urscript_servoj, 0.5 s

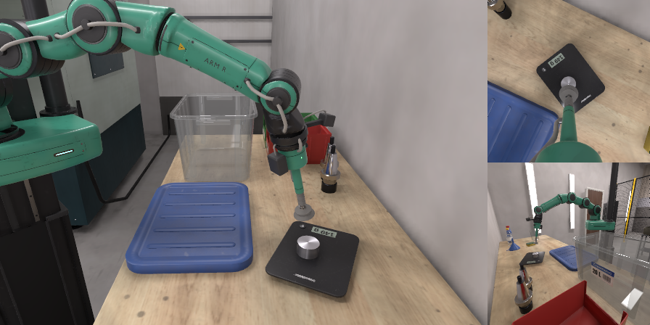R joints -36 64 -1 53 11 52 135, 566 426 126, 9 25 -96, 97 -26 2, 40. Torso joints 846. Camera 876 -79 489, -64 66 -39, 72 69 0
servoj([-0.6349, 1.1230, -0.0211, 0.9193, 0.1967, 0.9049, 2.3618])
rq_move(0)
set_torso([0.846])

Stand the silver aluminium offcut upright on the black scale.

servoj([-0.6338, 1.1144, -0.0232, 0.9230, 0.1945, 0.9173, 2.3629])
